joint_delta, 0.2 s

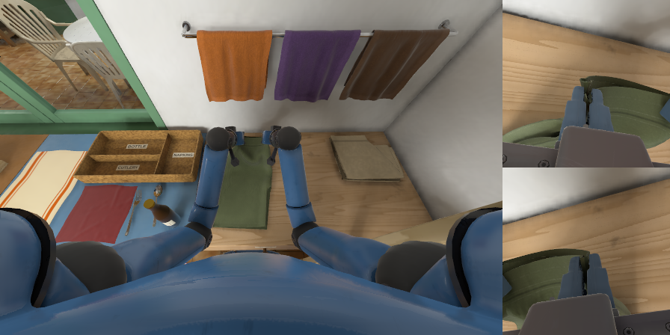R joints -15 15 117 1 -89 16, 608 -71 969, 65 19 -73, 6 -98 -21, 9. L joints -17 15 117 0 -89 17, 604 55 969, 65 -20 -73, -7 -98 20, 7. Torso joints 628. Base. Head 0 58. Camera 107 0 1539, 53 0 -85, 0 -100 0

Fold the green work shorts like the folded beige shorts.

R498496511498496501499 L498496511498496501497 B465500501
